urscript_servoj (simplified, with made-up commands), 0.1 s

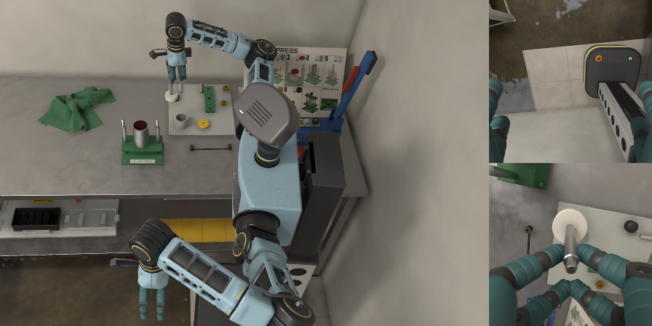R joints 102 99 -84 105 92 -108 78, 344 -512 279, 0 -1 -100, 30 -95 1, 5, tips 19 -10 130, 19 11 130, -19 5 130, -19 -5 130. L joints 26 121 3 123 -49 98 -61, 303 341 391, 0 0 -100, -1 -100 0, 112, tips 19 66 131, 19 -66 131, -19 -66 131, -19 66 131. Torso joints 716. Base. Camera 203 808 1450, -7 -63 -78, -99 -1 10
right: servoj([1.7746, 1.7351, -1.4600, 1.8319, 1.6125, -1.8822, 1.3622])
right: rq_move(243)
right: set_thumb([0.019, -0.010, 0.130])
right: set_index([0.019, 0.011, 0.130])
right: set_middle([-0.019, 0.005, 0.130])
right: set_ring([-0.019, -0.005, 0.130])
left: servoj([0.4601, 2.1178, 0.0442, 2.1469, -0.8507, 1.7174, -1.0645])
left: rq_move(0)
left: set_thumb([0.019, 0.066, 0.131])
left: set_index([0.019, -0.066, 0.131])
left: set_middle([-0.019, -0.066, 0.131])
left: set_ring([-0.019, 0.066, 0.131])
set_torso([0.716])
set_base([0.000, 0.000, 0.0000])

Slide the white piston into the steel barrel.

right: servoj([1.7868, 1.5583, -1.4076, 1.8156, 1.6713, -1.9356, 1.5688])
right: rq_move(255)
right: set_thumb([0.019, 0.008, 0.120])
right: set_index([0.019, -0.017, 0.114])
right: set_middle([-0.019, -0.021, 0.112])
right: set_ring([-0.019, 0.021, 0.112])
left: servoj([0.4623, 2.1170, 0.0427, 2.1470, -0.8503, 1.7181, -1.0647])
set_base([0.000, 0.000, -0.0001])
